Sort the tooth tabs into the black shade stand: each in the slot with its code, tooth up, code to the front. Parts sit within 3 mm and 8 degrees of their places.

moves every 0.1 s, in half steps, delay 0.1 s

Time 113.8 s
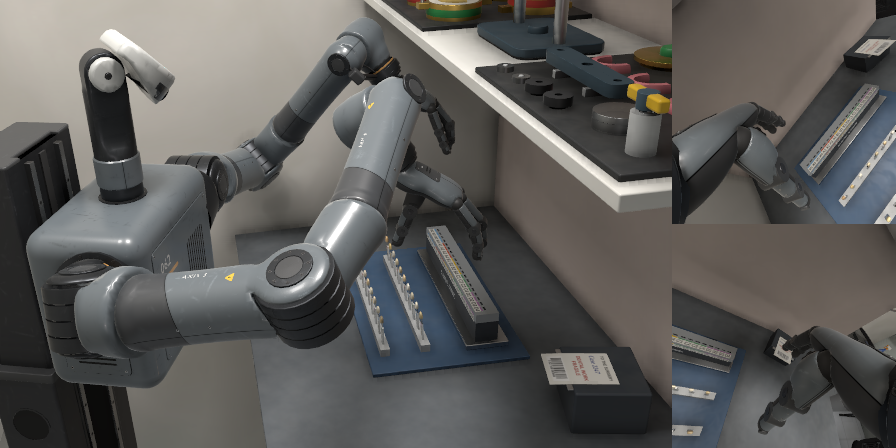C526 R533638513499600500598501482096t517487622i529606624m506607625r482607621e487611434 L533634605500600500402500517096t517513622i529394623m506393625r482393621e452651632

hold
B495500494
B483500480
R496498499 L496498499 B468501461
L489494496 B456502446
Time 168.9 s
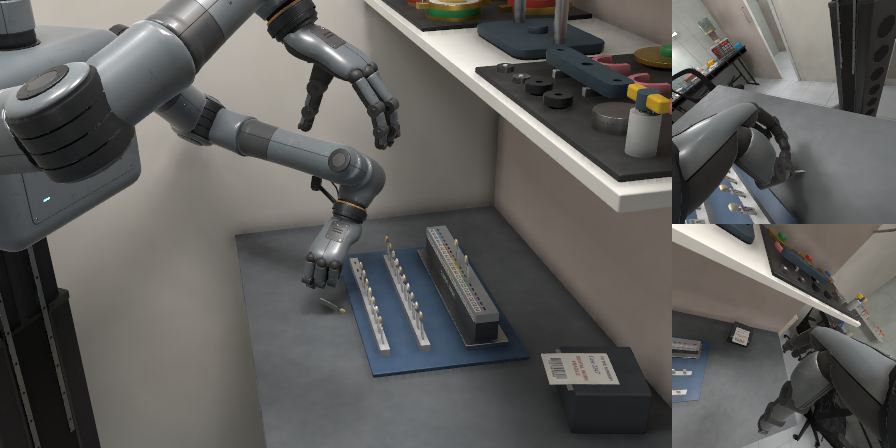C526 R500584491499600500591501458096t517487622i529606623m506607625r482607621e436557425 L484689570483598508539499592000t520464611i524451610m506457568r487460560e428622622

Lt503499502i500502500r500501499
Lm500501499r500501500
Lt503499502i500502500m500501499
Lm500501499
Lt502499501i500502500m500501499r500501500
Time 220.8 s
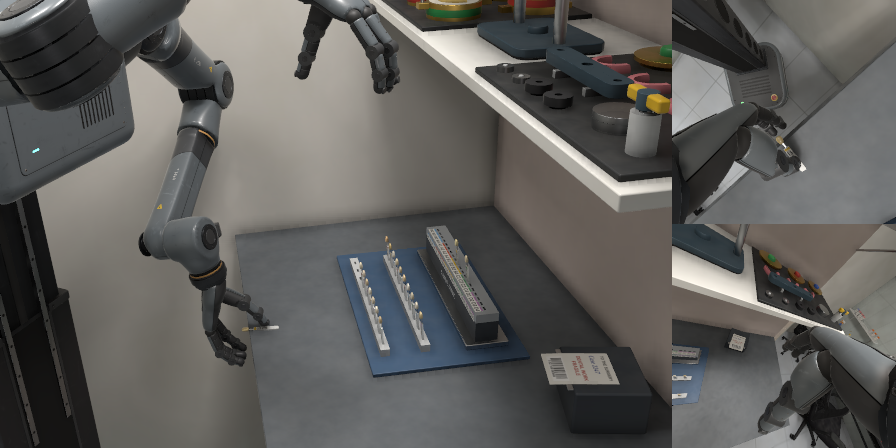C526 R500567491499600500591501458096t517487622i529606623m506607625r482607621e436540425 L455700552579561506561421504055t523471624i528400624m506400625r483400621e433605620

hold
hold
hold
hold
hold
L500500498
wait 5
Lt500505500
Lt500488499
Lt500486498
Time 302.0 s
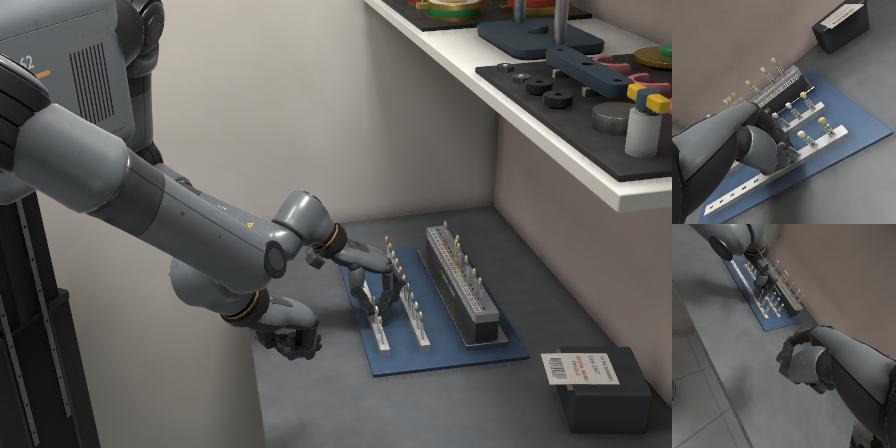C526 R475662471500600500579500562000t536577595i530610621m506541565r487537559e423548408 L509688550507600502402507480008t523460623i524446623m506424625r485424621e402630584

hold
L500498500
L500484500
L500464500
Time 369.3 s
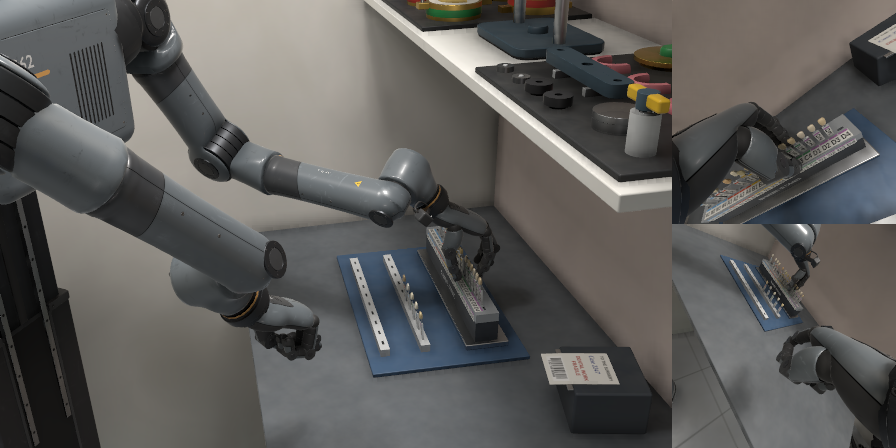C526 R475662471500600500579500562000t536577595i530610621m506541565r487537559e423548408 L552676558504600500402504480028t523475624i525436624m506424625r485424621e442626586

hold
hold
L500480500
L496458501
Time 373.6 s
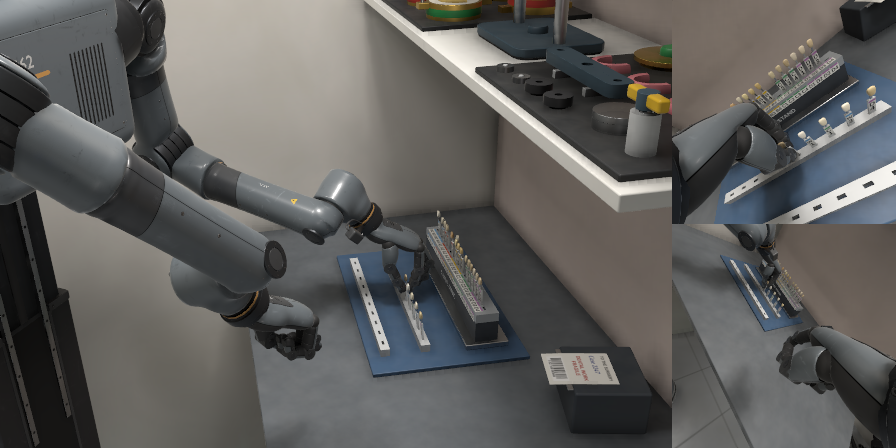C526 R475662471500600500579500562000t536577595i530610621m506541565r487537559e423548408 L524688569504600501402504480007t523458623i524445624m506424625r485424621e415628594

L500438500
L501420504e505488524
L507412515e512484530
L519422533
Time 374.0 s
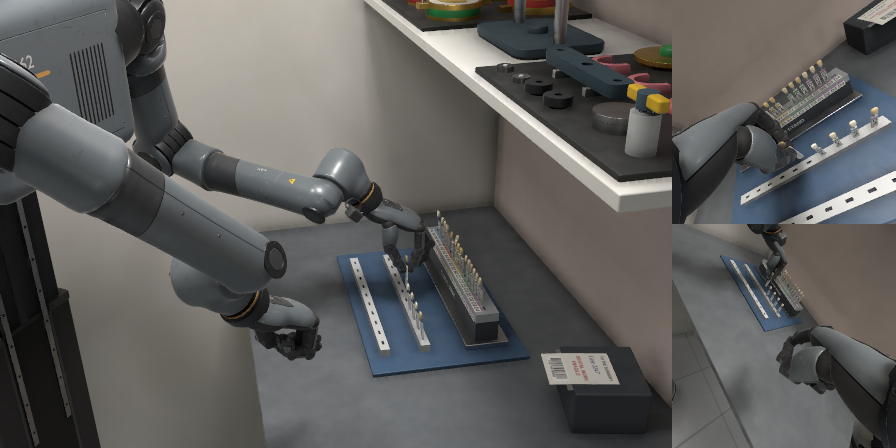C526 R475662471500600500579500562000t536577595i530610621m506541565r487537559e423548408 L524676569504600501402504480007t523458623i524445624m506424625r485424621e415626598

L534448556
L545478573
L556494575
L562500563
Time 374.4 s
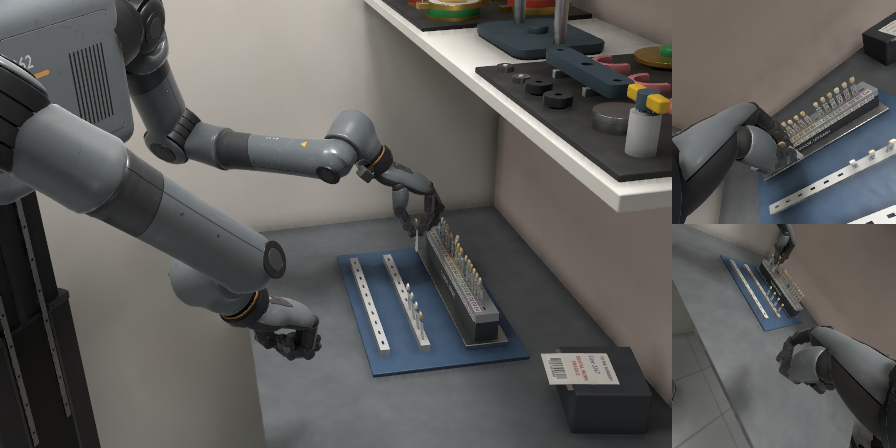C526 R475662471500600500579500562000t536577595i530610621m506541565r487537559e423548408 L531664580504600500402504480007t523458623i524445624m506424625r485424621e420623604

L559500541
L553502522
L542512508
L529524504
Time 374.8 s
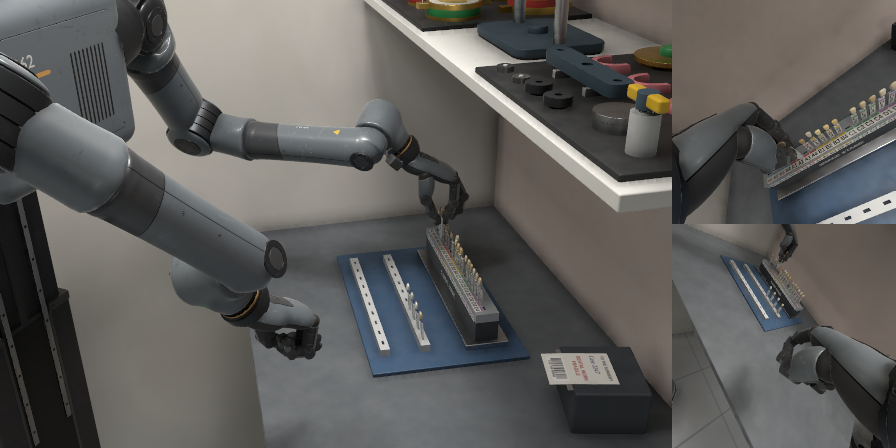C526 R475662471500600500579500562000t536577595i530610621m506541565r487537559e423548408 L542664589504600500402503480007t523458623i524445624m506424625r485424621e430620605

L515526501
L504520501
hold
hold
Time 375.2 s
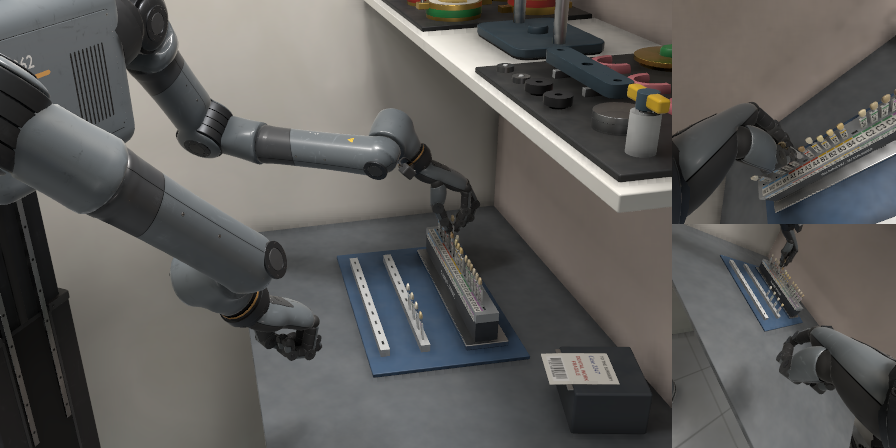C526 R475662471500600500579500561000t536577595i530610621m506541565r487537559e423548408 L548669590504600500402504480007t523458623i524445624m506424625r485424621e434621602

L498500498
hold
hold
L500504500
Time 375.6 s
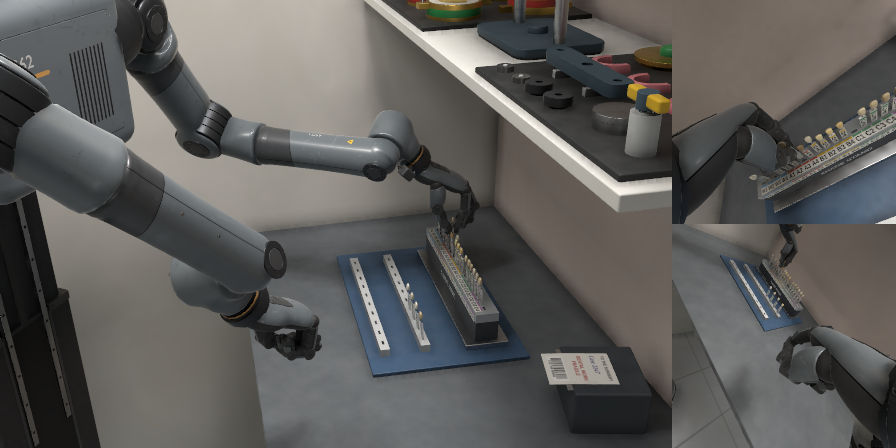C526 R475662471500600500579500562000t536577595i530610621m506541565r487537559e423548408 L548670590504600500402504480007t523458623i524445624m506424625r485424621e434621602

L498510500
L498510498
L500510498
L500510500
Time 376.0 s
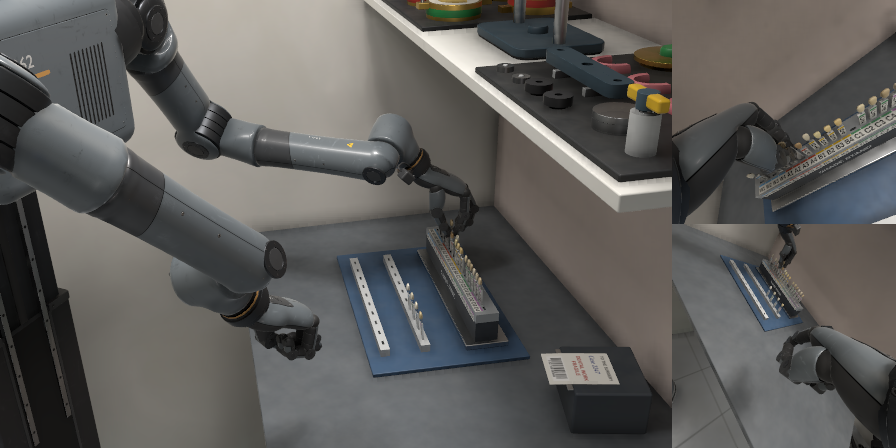C526 R475662471500600500579500562000t536577595i530610621m506541565r487537559e423548408 L547671590504600500402504480007t523458623i524445624m506424625r485424621e433621602

L500512500
L500512500
L500510500
L500510500
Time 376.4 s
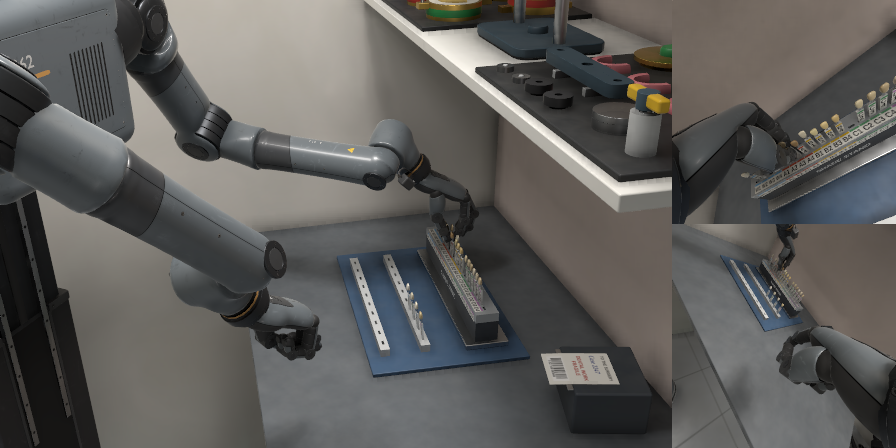C526 R475662471500600500579500562000t536577595i530610621m506541565r487537559e423548408 L547674590504600500402504480007t523458623i524445624m506424625r485424621e433622601

L500512500
L500508500
hold
hold
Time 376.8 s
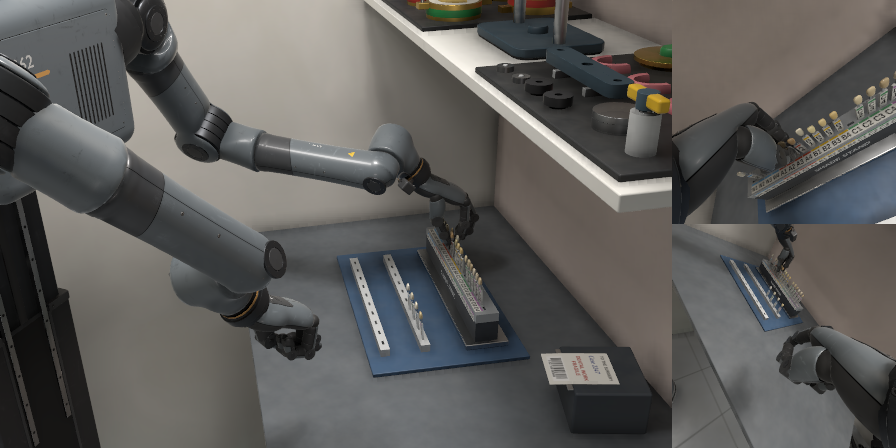C526 R475662471500600500579500562000t536577595i530610621m506541565r487537559e423548408 L547676590504600500402504480007t523458623i524445624m506424625r485424621e433622601

Lt500518502i501494500
Lt502517501
Lt503517501i501494500
Lt500509500i501493500
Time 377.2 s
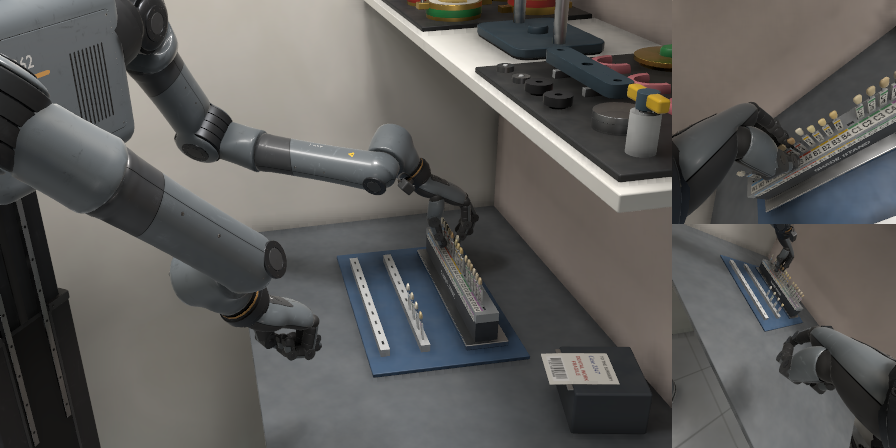C526 R475662471500600500579500562000t536577595i530610621m506541565r487537559e423548408 L547676590504600500402504480023t524472624i525441624m506424625r485424621e433622600

Lt498500500i500495501
Lt498495500i500497501
Li500500501
Lt500496500i500501500
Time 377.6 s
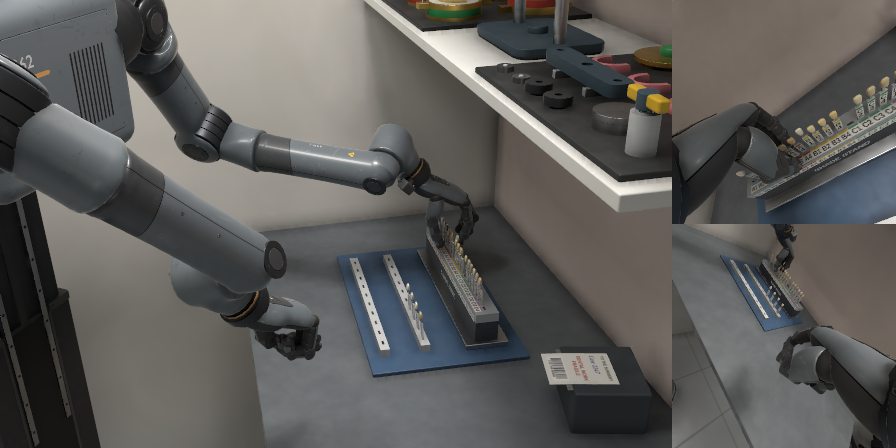C526 R475662471500600500579500562000t536577595i530610621m506541565r487537559e423548408 L547676590504600500402504480027t523473624i525435625m506424625r485424621e433622600

hold
hold
L498484500
L498464498
L492444489e496490519
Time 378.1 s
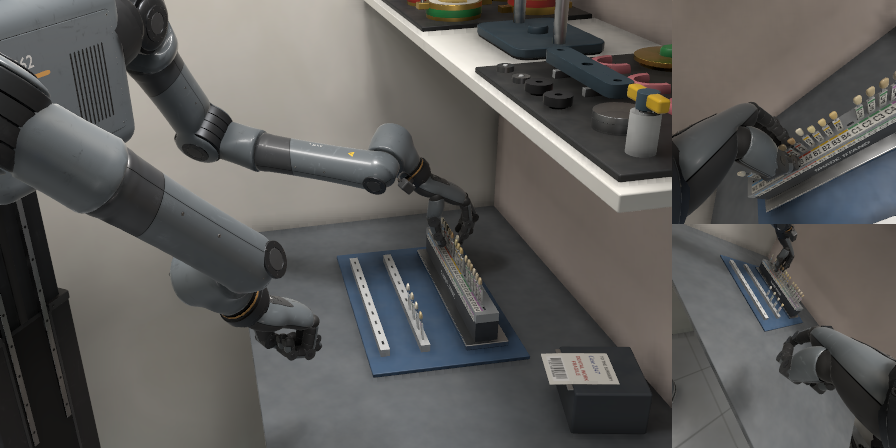C526 R475662471500600500579500562000t536577595i530610621m506541565r487537559e423548408 L547675590504600500402504480024t524470624i525436625m506424625r485424621e433622601

L481434475
L462460451
L447496431
L444524424
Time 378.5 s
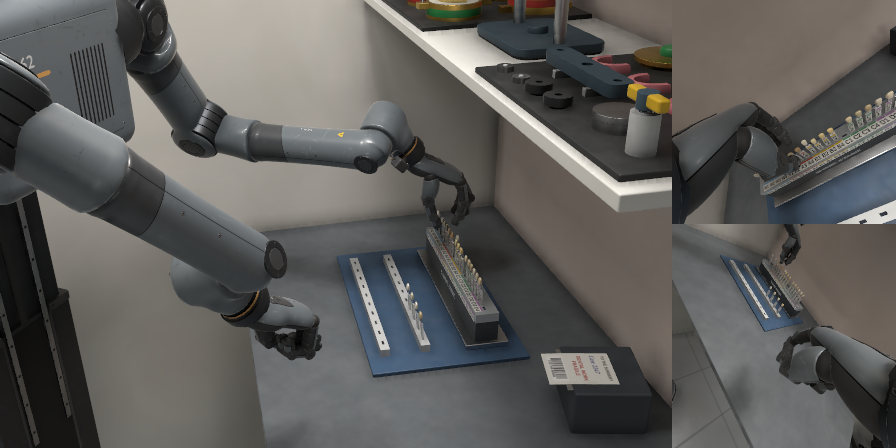C526 R475662471500600500579500562000t536577595i530610621m506541565r487537559e423548408 L543664584504600501402504480024t524470624i525436625m506424625r485424621e430621603

L447538427
L449546431
L453548436
L464538452
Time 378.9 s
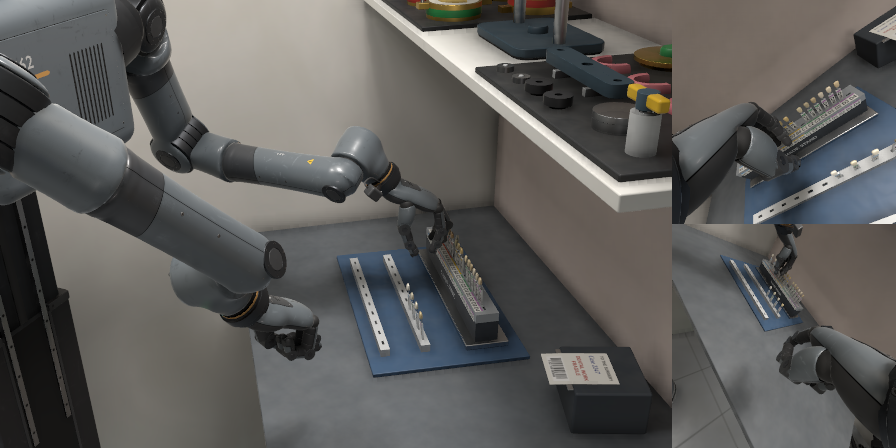C526 R475662471500600500579500562000t536577595i530610621m506541565r487537559e423548408 L531671568504600501402504480024t524470624i525436625m506424625r485424621e421626597

L475528468
L489514484
Le501498504
L500500500
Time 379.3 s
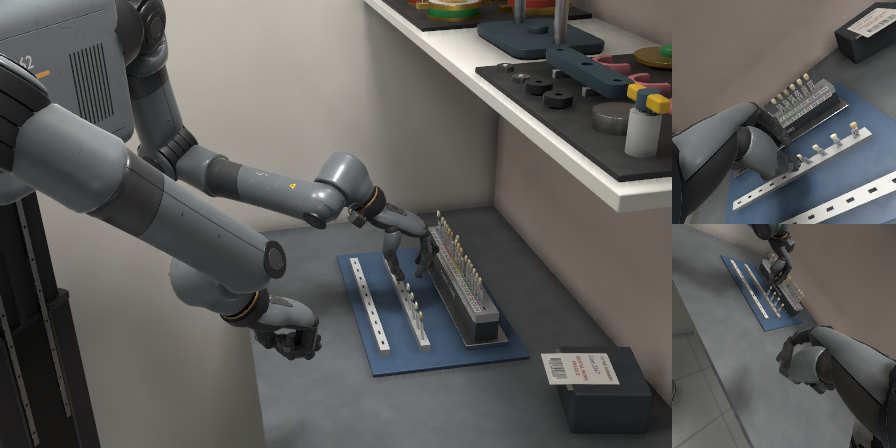C526 R475662471500600500579500562000t536577595i530610621m506541565r487537559e423548408 L525677561504600501402504480024t524470624i525436625m506424625r485424621e417628593

hold
L500502500
L500512500
L500522500
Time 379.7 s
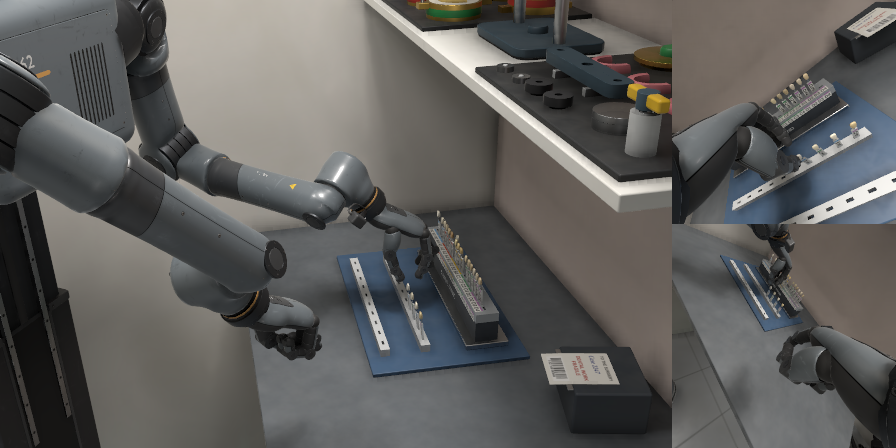C526 R475662471500600500579500562000t536577595i530610621m506541565r487537559e423548408 L525677561504600501402504480024t524470624i525436625m506424625r485424621e418628594

L500534500
L500542500
L500538500
L500528500
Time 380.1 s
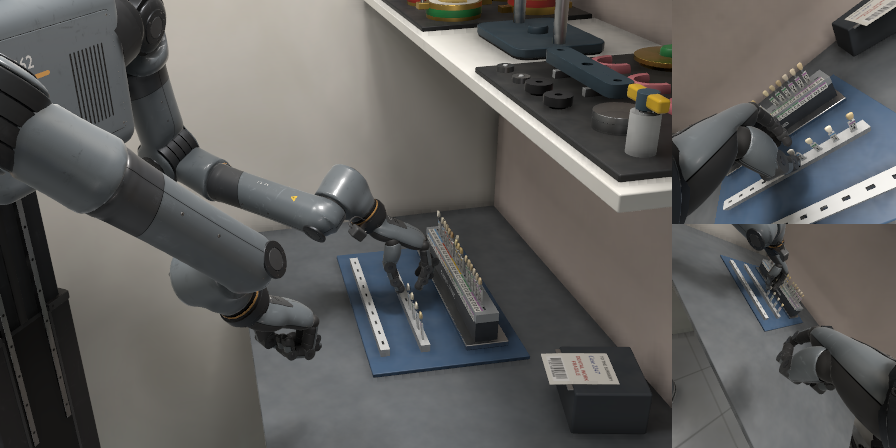C526 R475662471500600500579500562000t536577595i530610621m506541565r487537559e423548408 L525684561504600501402504480024t524470624i525436625m506424625r485424621e418629592

L500516498
hold
hold
L498500502
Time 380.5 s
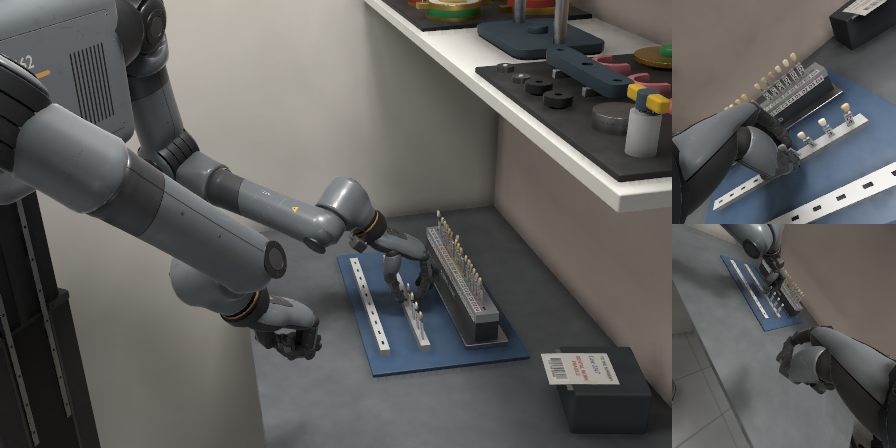C526 R475662471500600500579500562000t536577595i530610621m506541565r487537559e423548408 L525688560504600500402504480024t524470624i525436625m506424625r485424621e418629591

Lt499493500i499506500
Lt500486498i499508499
Li499509498
Li499509498
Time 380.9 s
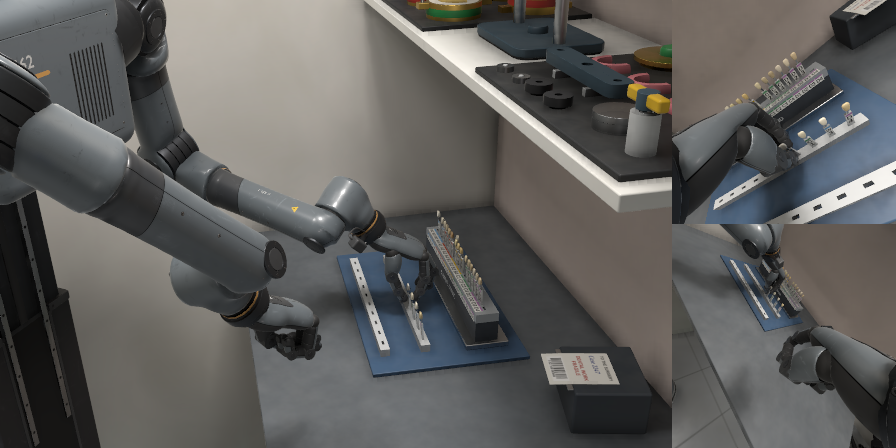C526 R475662471500600500579500562000t536577595i530610621m506541565r487537559e423548408 L525688561504600501402504480012t523461623i524442624m506424625r485424621e417629591

Lt501495499i499509497
Lt501493498i499511497
Lt502490496i499513495
Lt502489495i499513494
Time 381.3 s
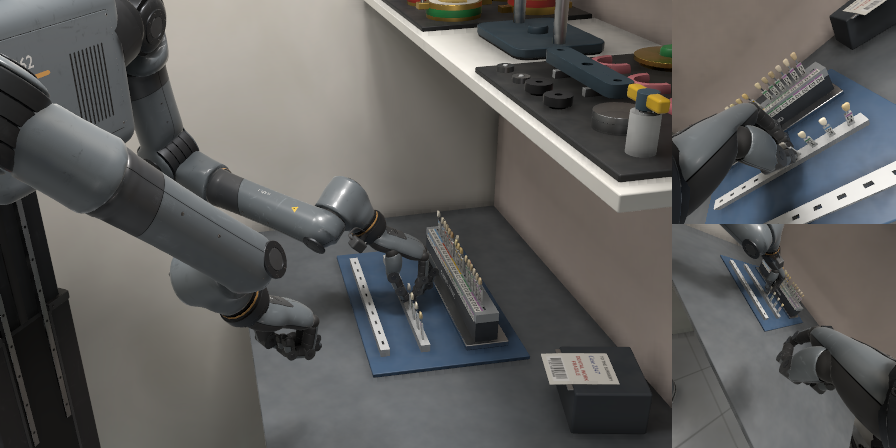C526 R475662471500600500579500562000t536577595i530610621m506541565r487537559e423548408 L525688561504600501402504480009t523460624i524446624m506424625r485424621e417629591

Lt502487495
Lt502485494
hold
hold
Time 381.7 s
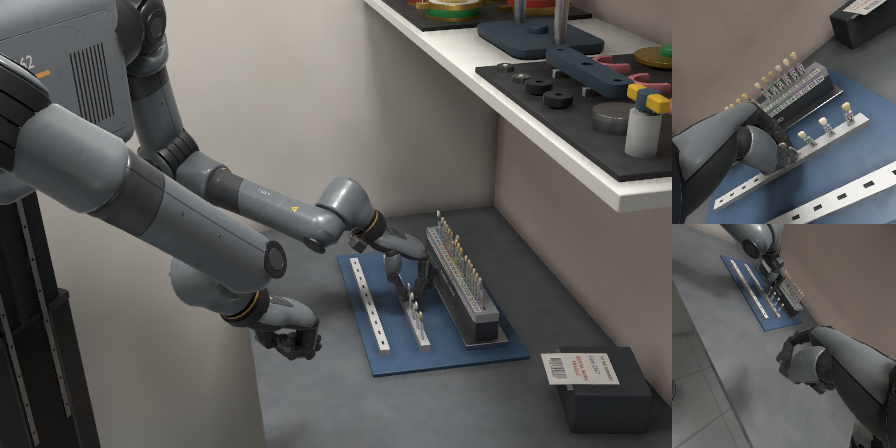C526 R475662471500600500579500562000t536577595i530610621m506541565r487537559e423548408 L525688561504600501402504480008t524460623i524446623m506424625r485424621e417629591

L500480500
L500456500
L500430500
L499412504e504490522
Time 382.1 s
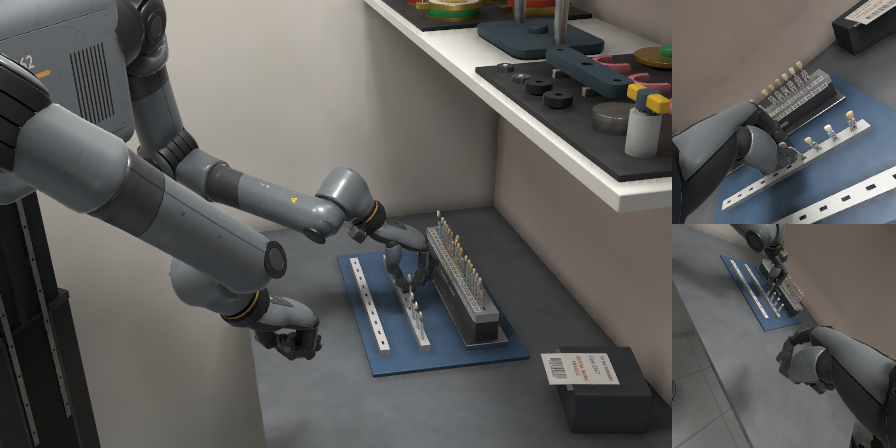C526 R475662471500600500579500562000t536577595i530610621m506541565r487537559e423548408 L525682561504600501402504480008t524460623i524446624m506424625r485424621e417629592

L503412526e506484531
L507426554e504482538
L510458580
L513484595
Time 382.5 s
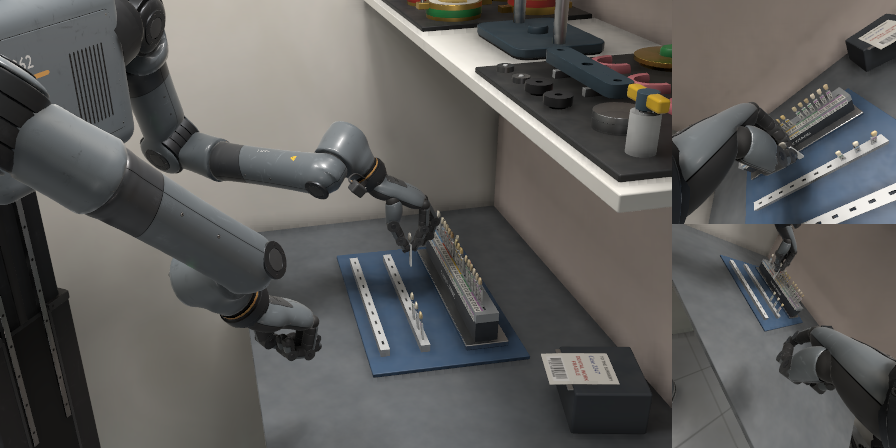C526 R475662471500600500579500562000t536577595i530610621m506541565r487537559e423548408 L526665568504600501402504480008t524460623i524446624m506424625r485424621e418626598

L513496604
L513500604502500500500
L513502604
L514500603e500470539
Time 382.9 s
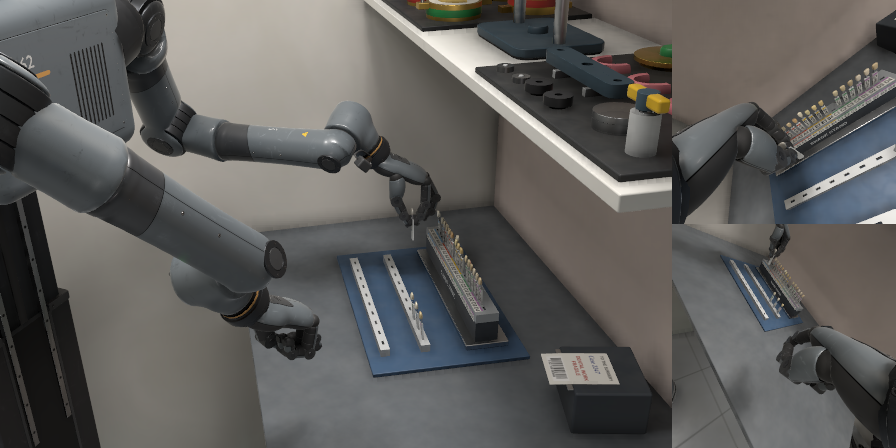C526 R475662471500600500579500562000t536577595i530610621m506541565r487537559e423548408 L529664591504600501402504481008t524460623i524446624m506424625r485424621e416621607

L522500598
L532500589
L545502560
L551504531
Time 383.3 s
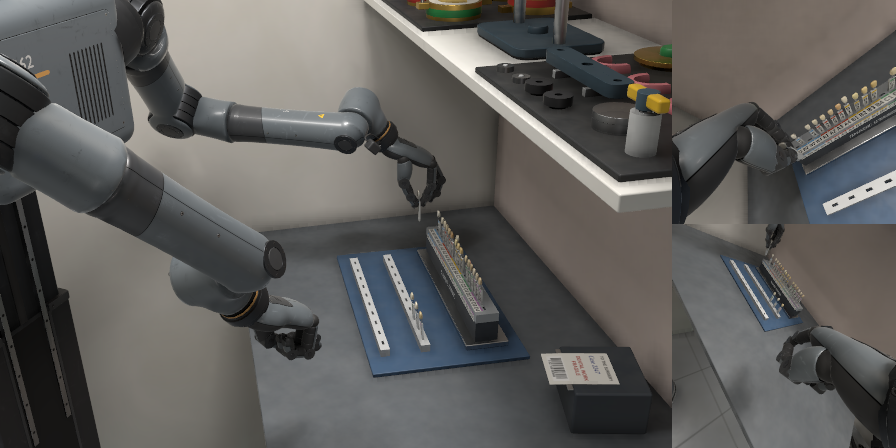C526 R475662471500600500579500562000t536577595i530610621m506541565r487537559e423548408 L535664611504600501402504480008t524460623i524446624m506424625r485424621e419615614

L545512511
L533522504
L518524500
L504520501
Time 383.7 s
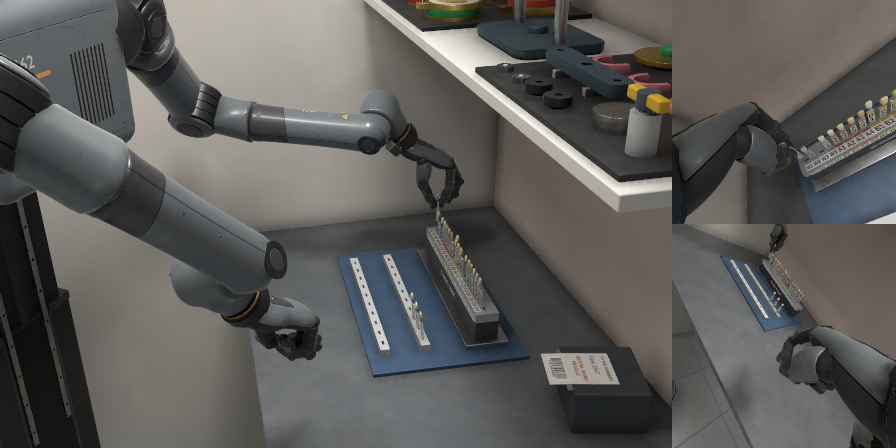C526 R475662471500600500579500562000t536577595i530610621m506541565r487537559e423548408 L544668614504600501402504481008t524460623i524446624m506424625r485424621e428614613

L498512500
hold
hold
hold
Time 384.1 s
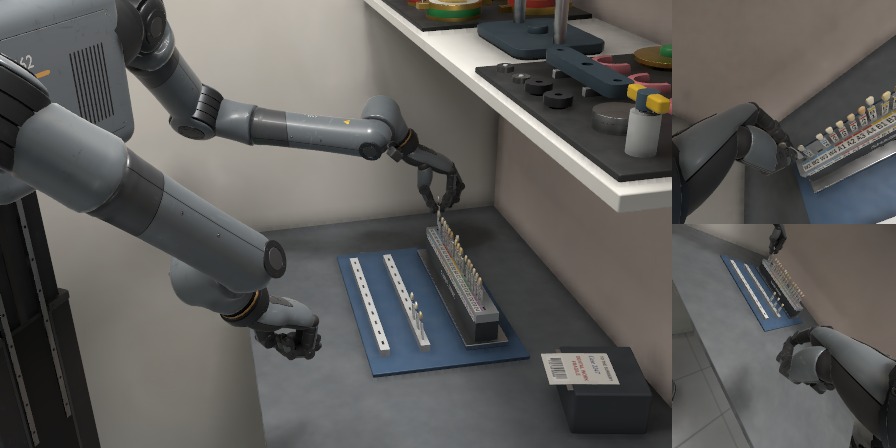C526 R475662471500600500579500562000t536577595i530610621m506541565r487537559e423548408 L544670614504600501402504480008t524460623i524446624m506424625r485424621e429615612

L500502500
L498506500
L498508500
L498510500
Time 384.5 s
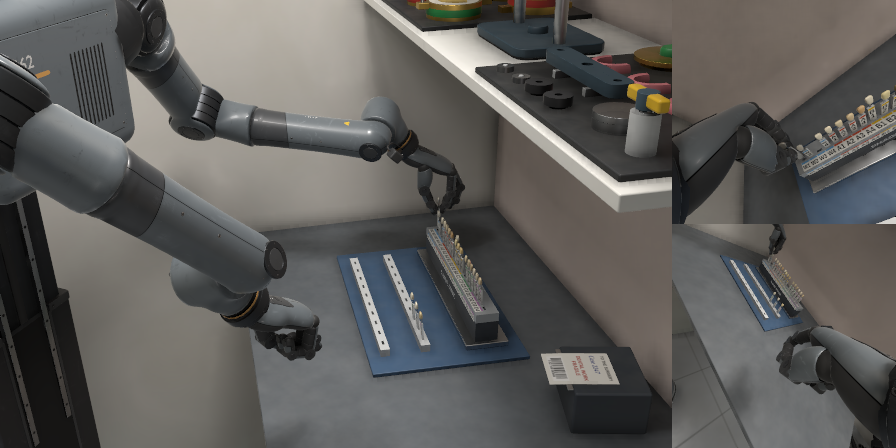C526 R475662471500600500579500562000t536577595i530610621m506541565r487537559e423548408 L544671614504600501402504480008t524460623i524446624m506424625r485424621e429615611

L500512500
L500512500
L500510500
L500510500
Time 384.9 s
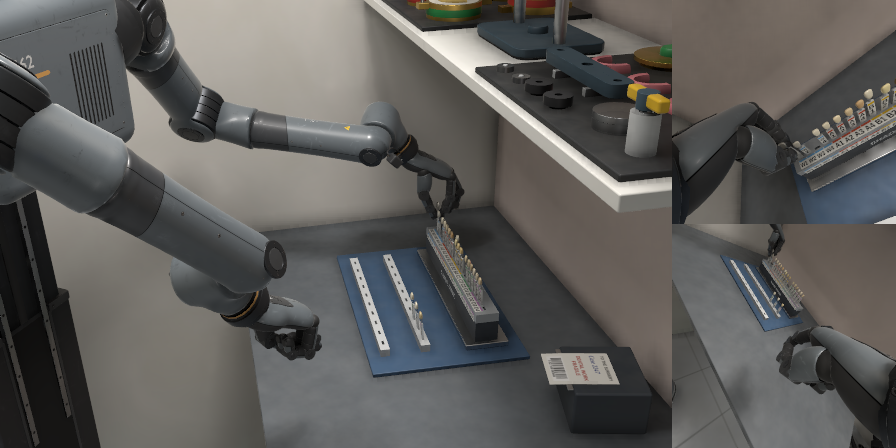C526 R475662471500600500579500562000t536577595i530610621m506541565r487537559e423548408 L544673614504600501402504480008t524460623i524446624m506424625r485424621e429616611

L500510500
L500510500
L500510500
hold
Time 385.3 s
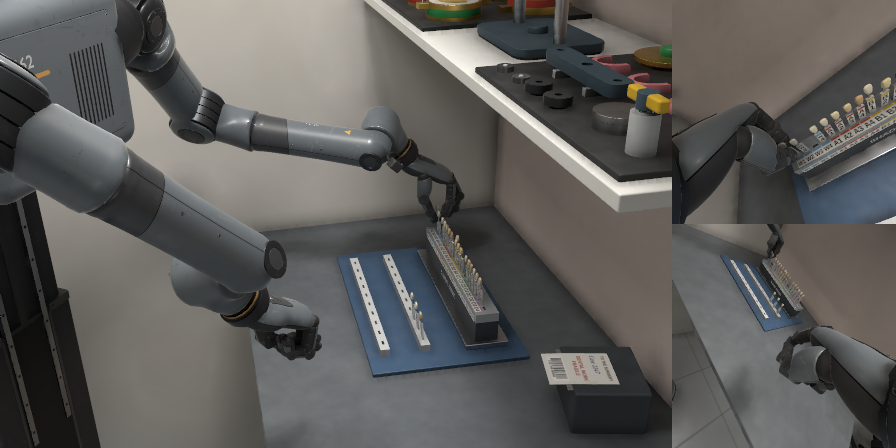C526 R475662471500600500579500562000t536577595i530610621m506541565r487537559e423548408 L544675614504600501402504480008t524460623i524446624m506424625r485424621e429616610

L500502500
hold
hold
Lt500513500i501494500
Lt501513499
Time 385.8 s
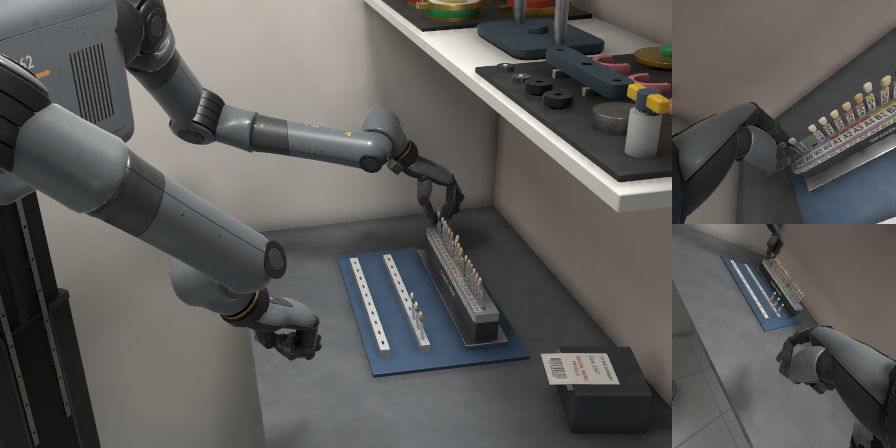C526 R475662471500600500579500562000t536577595i530610621m506541565r487537559e423548408 L544676614504600501402504480008t524460623i524446624m506424625r485424621e429617610

Lt501513499i501494500
Lt500508501i501493501
Lt499501502
Lt499497502
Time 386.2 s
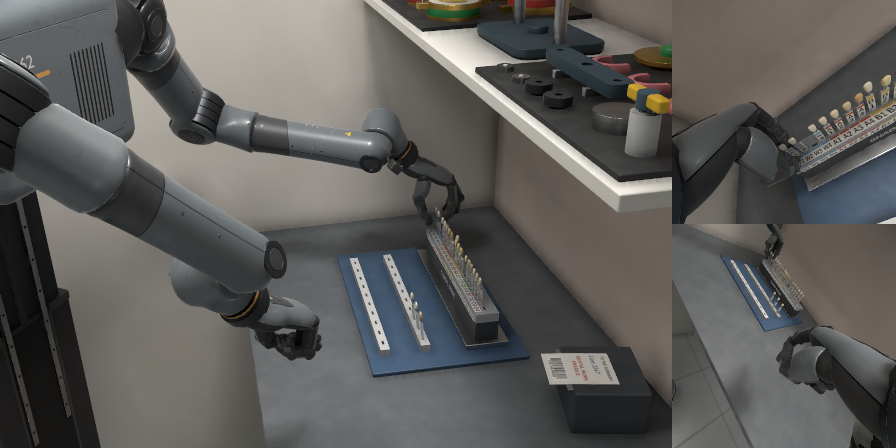C526 R475662471500600500579500562000t536577595i530610621m506541565r487537559e423548408 L544676614504600501402504480025t524474622i525439623m506424625r485424621e429617610

hold
hold
hold
hold
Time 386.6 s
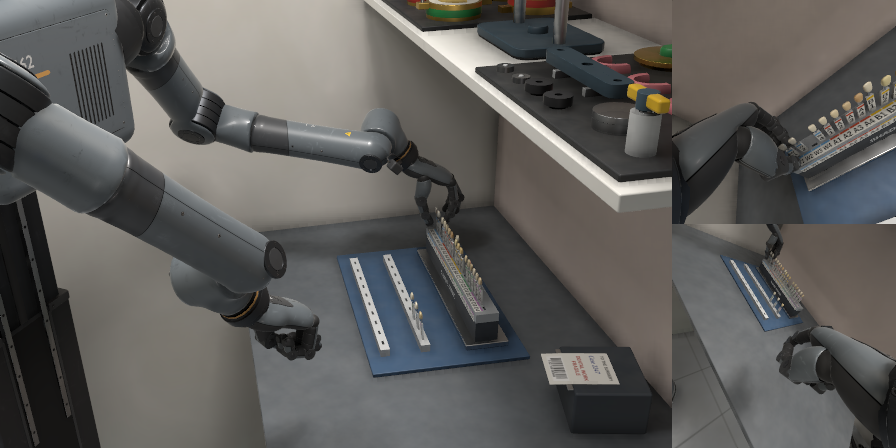C526 R475662471500600500579500562000t536577595i530610621m506541565r487537559e423548408 L544676614504600501402504480024t524471624i525436624m506424625r485424621e429617610

L500482500
L499460496
L495440483i500500501
L489434464
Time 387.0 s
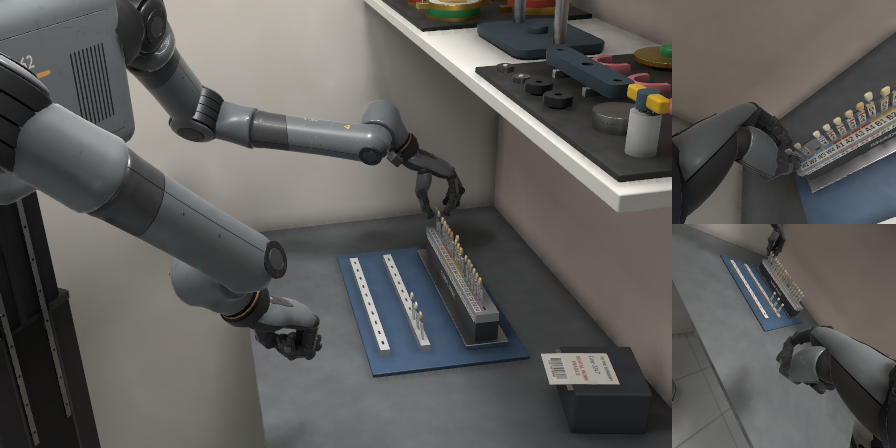C526 R475662471500600500579500562000t536577595i530610621m506541565r487537559e423548408 L544670613504600501402504480024t524471624i525436624m506424625r485424621e429616611

L481458434
L474488411e482516483
L472508400e483522475
L472512400
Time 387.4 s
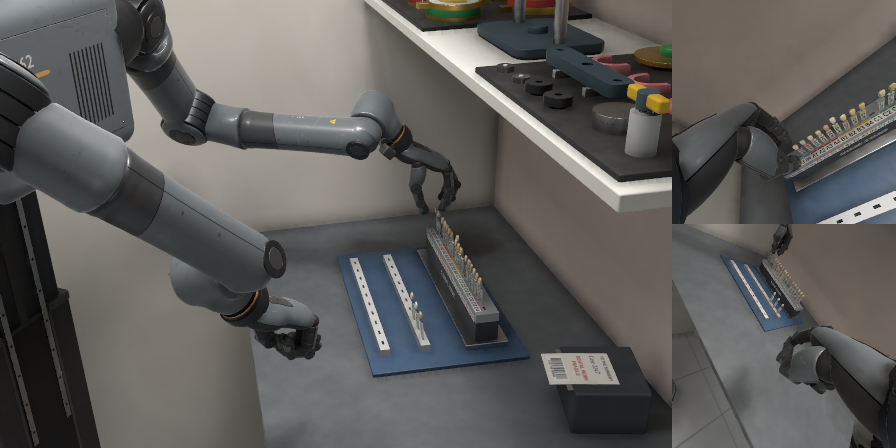C526 R475662471500600500579500562000t536577595i530610621m506541565r487537559e423548408 L539663598504600501402505480024t524471624i525436625m506424625r485424621e425617610

L472518402
L473526404
L475532403
L475534405
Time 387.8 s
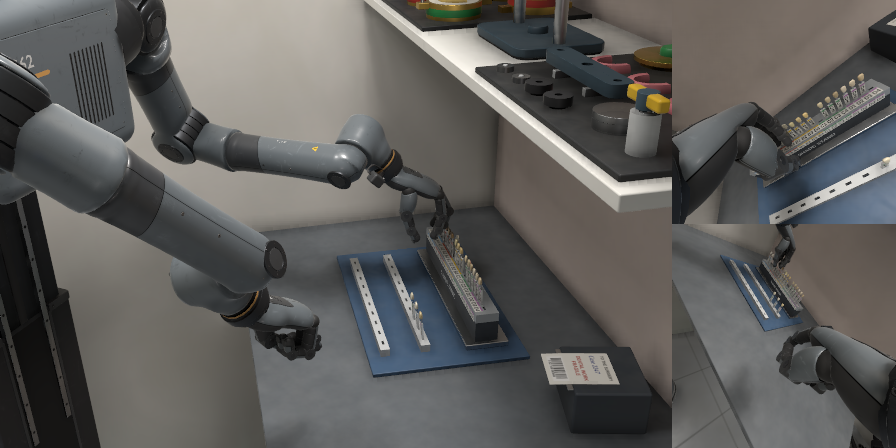C526 R475662471500600500579500562000t536577595i530610621m506541565r487537559e423548408 L533668577504600502402504480024t524471624i525436625m506424625r485424621e422623602

L475536407
L474534411e495518462
L480526431
L487518454498500500500
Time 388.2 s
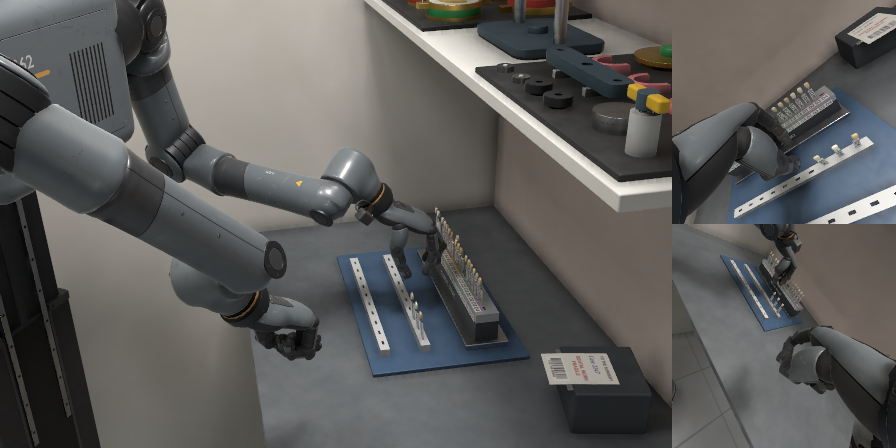C526 R475662471500600500579500562000t536577595i530610621m506541565r487537559e423548408 L528675559504600502402504480024t524471624i525436625m506424625r485424621e421628593

L493510477
hold
hold
hold
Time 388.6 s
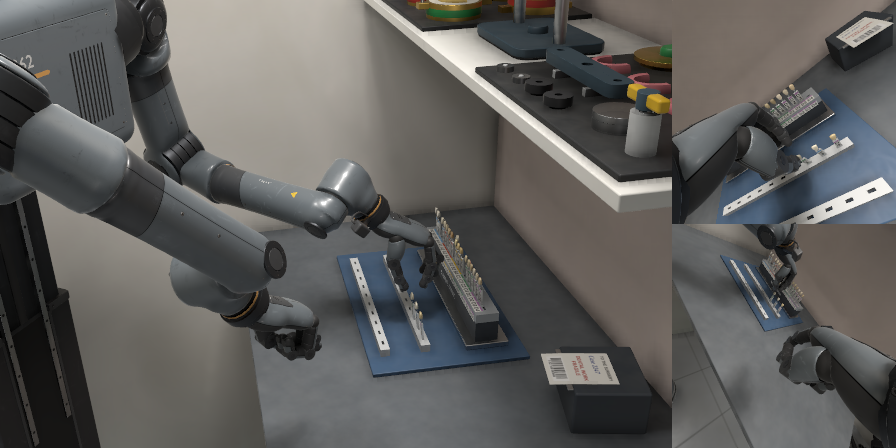C526 R475662471500600500579500562000t536577595i530610621m506541565r487537559e423548408 L526677553504600501402504480024t524471624i525436625m506424625r485424621e421629589

hold
L500512500
L498524500
L500536500
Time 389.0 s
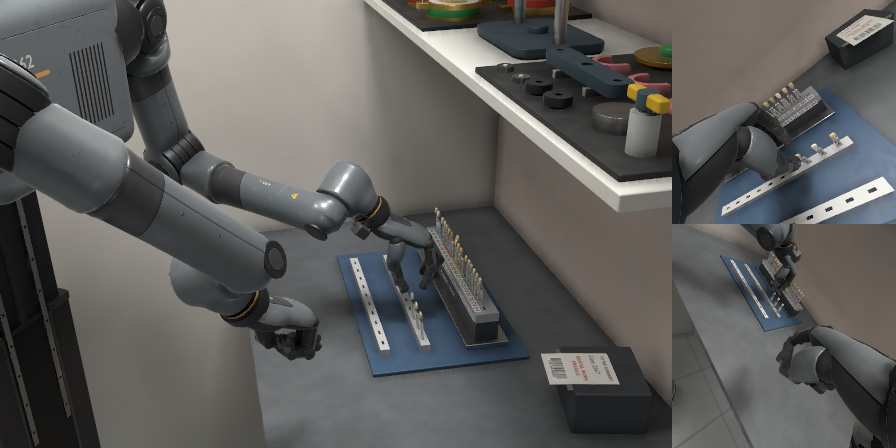C526 R475662471500600500579500562000t536577595i530610621m506541565r487537559e423548408 L526679553504600501402504480024t524471624i525436625m506424625r485424621e421629589

L500542502
L500538500
L500530500
L500516498
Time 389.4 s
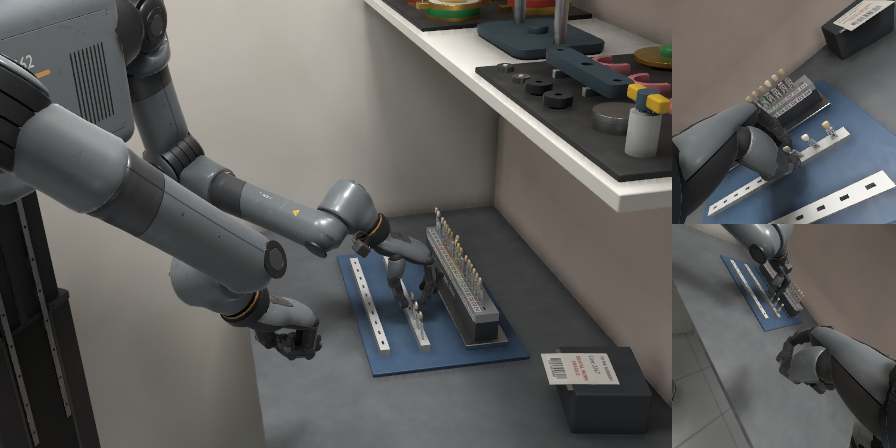C526 R475662471500600500579500562000t536577595i530610621m506541565r487537559e423548408 L526687553504600501402504480024t524471624i525436625m506424625r485424621e420630588

hold
hold
hold
Lt500486498i499510498
hold
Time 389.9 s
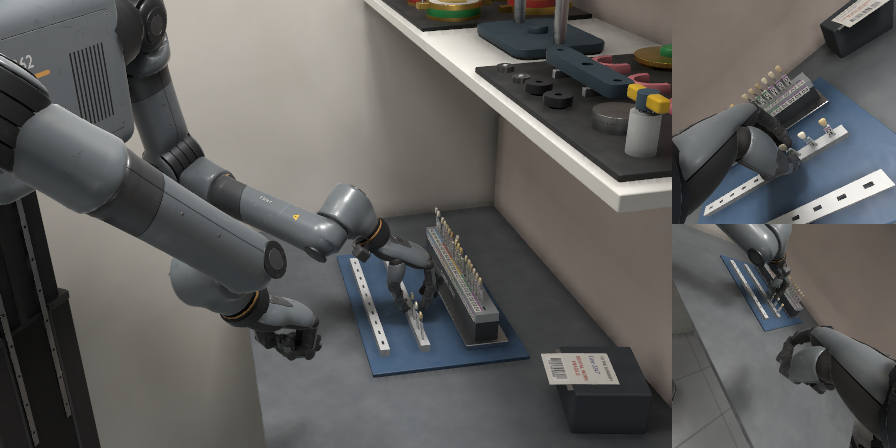C526 R475662471500600500579500562000t536577595i530610621m506541565r487537559e423548408 L526688553504600501402504480023t524470624i525436625m506424625r485424621e420630587

Li499510498
Lt501495499i499507498
Lt501493498i499510497
Lt502490496i499512495
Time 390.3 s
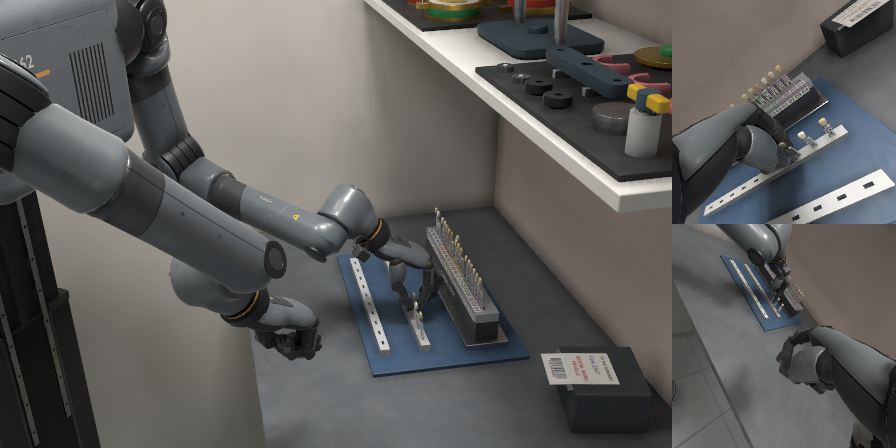C526 R475662471500600500579500562000t536577595i530610621m506541565r487537559e423548408 L526688553504600501402504480009t523460623i524445624m506424625r485424621e420630587

Lt502488495i499513494
Lt502486495i499513494
Lt501484494
Lt501482493
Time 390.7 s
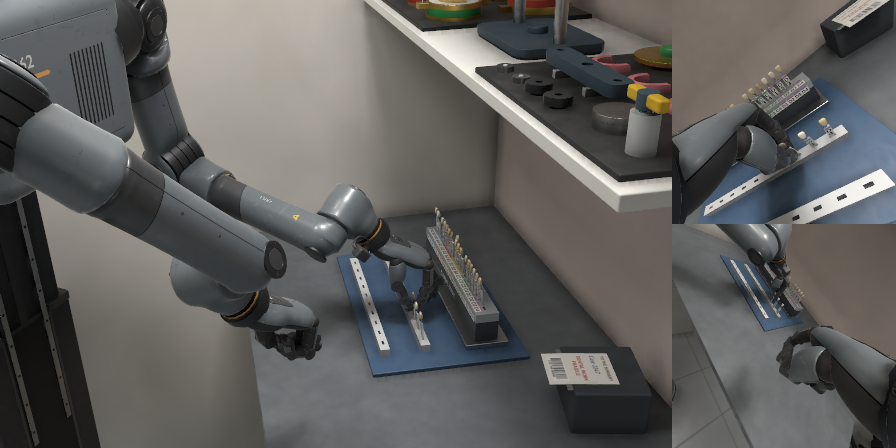C526 R475662471500600500579500562000t536577595i530610621m506541565r487537559e423548408 L526688553504600501402504480008t524460623i524446623m506424625r485424621e420630587

hold
hold
L500480500
L500458502
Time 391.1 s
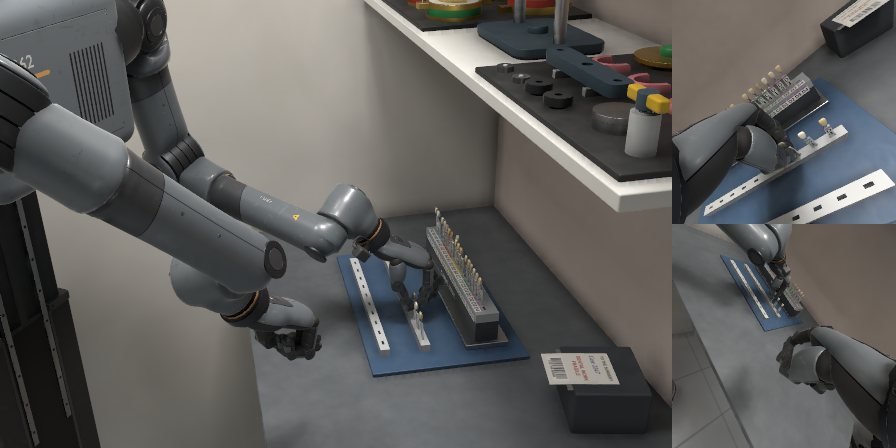C526 R475662471500600500579500562000t536577595i530610621m506541565r487537559e423548408 L526688553504600501402504480007t523459623i524446624m506424625r485424621e420630587

L500430502e504494518
L503408504
L518410519
L540428537
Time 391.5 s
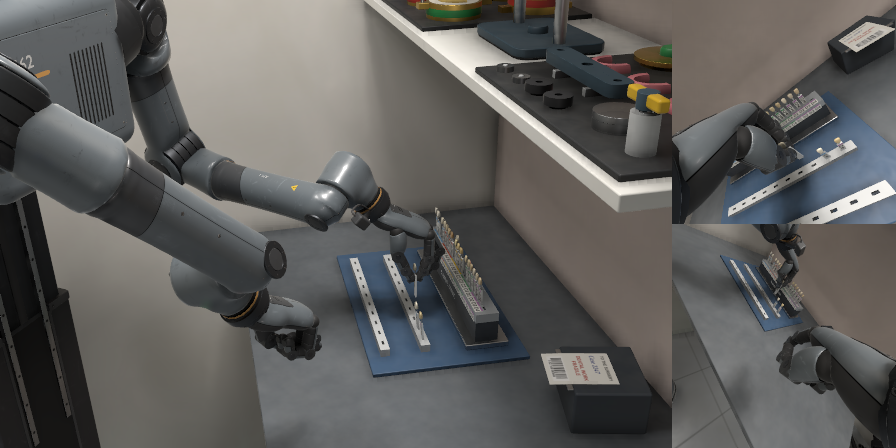C526 R475662471500600500579500562000t536577595i530610621m506541565r487537559e423548408 L527672554504600501402504480007t523459623i524445624m506424625r485424621e421629590

L563458551
L576486554
L574498542
L564502524
